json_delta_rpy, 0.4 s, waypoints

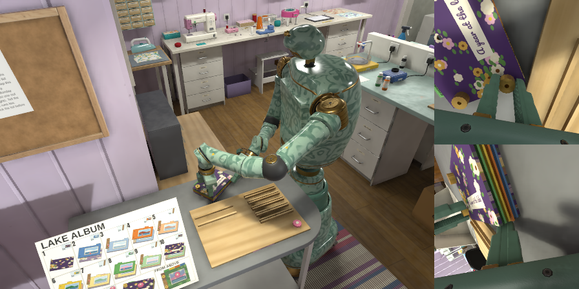R 423 133 20, 69 48 -54, -44 -31 -84, 0. L 544 210 45, -1 0 -100, -18 98 0, 20. Base. Camera 566 1094 936, -7 -81 -59, -99 13 -7

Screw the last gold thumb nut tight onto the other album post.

{"left": {"position": {"x": 0.3, "y": 0.2, "z": -0.3}, "rotation": {"roll": -0.3, "pitch": -0.2, "yaw": -48.6}, "grip": 0.00}, "base": {"forward": 0.1, "left": -0.1, "turn_left": 0.0}}
